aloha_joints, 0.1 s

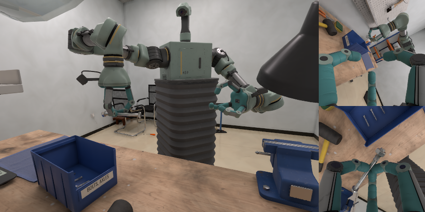R joints 121 73 -124 104 -116 102 25, 423 -463 227, 0 -2 -100, -88 48 -1, 2, tips 0 -14 131, 6 5 132, -5 4 132. L joints 42 14 -46 87 -78 59 -85, 482 -138 251, -9 -100 3, 0 3 100, 50, tips 0 33 134, 28 -16 134, -28 -16 134. Torso joints 494. Camera 933 -500 354, -92 33 -20, 34 94 -3
[0.732, 0.240, -0.807, 1.519, -1.369, 1.027, -1.487, 0.35, 0.000, 0.033, 0.134, 0.028, -0.016, 0.134, -0.028, -0.016, 0.134, 2.104, 1.278, -2.156, 1.818, -2.020, 1.783, 0.433, 0.02, 0.000, -0.014, 0.131, 0.006, 0.005, 0.132, -0.005, 0.004, 0.132, 0.494]

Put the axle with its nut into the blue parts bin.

[0.732, 0.241, -0.807, 1.518, -1.369, 1.028, -1.488, 0.35, 0.000, 0.033, 0.134, 0.028, -0.016, 0.134, -0.029, -0.017, 0.134, 2.123, 1.397, -2.167, 1.704, -2.076, 1.828, 0.408, 0.03, 0.000, 0.001, 0.122, -0.013, -0.008, 0.113, 0.013, -0.007, 0.114, 0.494]
